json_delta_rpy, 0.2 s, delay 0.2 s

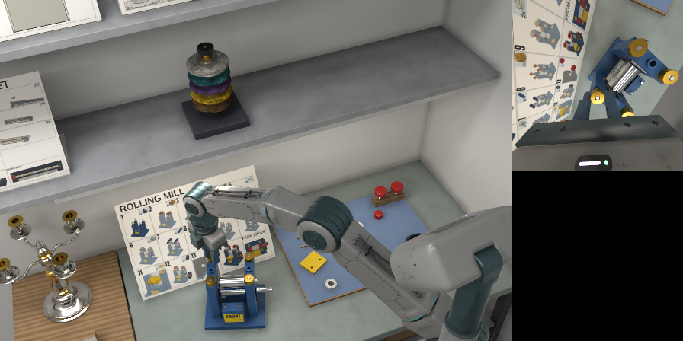R 562 418 183, 0 0 -100, -92 -39 0, 25. Base. Camera -442 553 1417, 71 -20 -68, -33 -94 -6

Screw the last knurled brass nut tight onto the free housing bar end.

{"arm": {"position": {"x": 0.1, "y": 0.1, "z": 0.5}, "rotation": {"roll": -0.1, "pitch": 0.0, "yaw": -7.3}, "grip": 0.00}}
